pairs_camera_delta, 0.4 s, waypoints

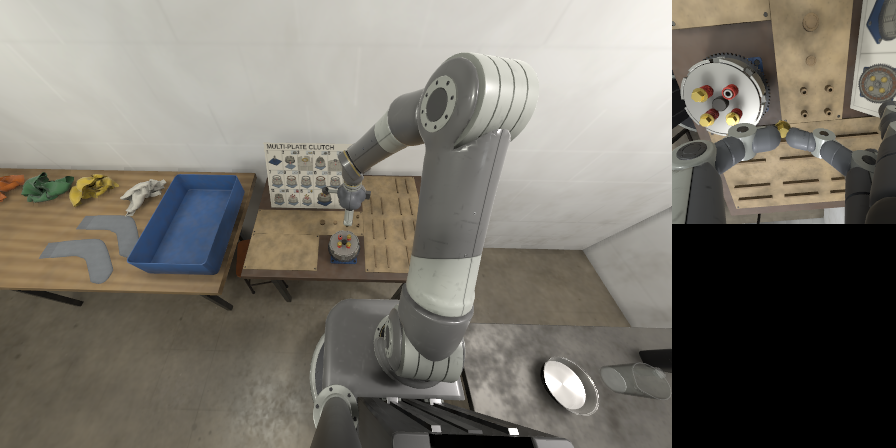R 54 -35 890, 0 53 85, 16 -84 52, 5, tips 0 -16 158, 30 107 171, 0 12 160, -30 106 171. Camera 874, 0 -55 -84

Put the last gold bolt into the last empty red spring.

position x=-37 y=+54 z=-40 rotation rx=-0.3 ry=-28.8 rz=-44.0 grip=-5 thumb thumb_x=+0 thumb_y=+3 thumb_z=-2 index index_x=+0 index_y=-1 index_z=+1 middle middle_x=+0 middle_y=-5 middle_z=-3 ring ring_x=+0 ring_y=-4 ring_z=+1
